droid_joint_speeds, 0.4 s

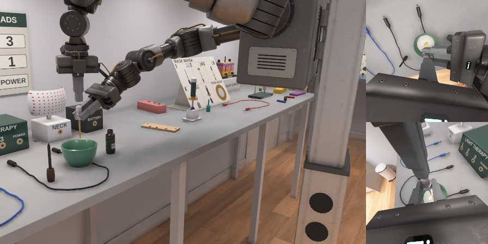R joints 76 -10 -102 64 -17 -5 84, 571 280 154, 25 81 -52, 96 -29 0, 24. L joints 110 30 -121 90 -69 17 110, 574 281 206, 0 0 -100, -63 -78 0, 0. Torso joints 814. Base. Camera -109 1044 403, 40 -88 -26, -91 -42 4

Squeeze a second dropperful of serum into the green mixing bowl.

[-0.02, -0.01, -0.01, -0.03, 0.01, 0.00, -0.02, 1.00, -0.02, 0.01, 0.00, 0.01, 0.01, -0.02, 0.00, 1.00, 0.000, 0.000, 0.000, 0.000]
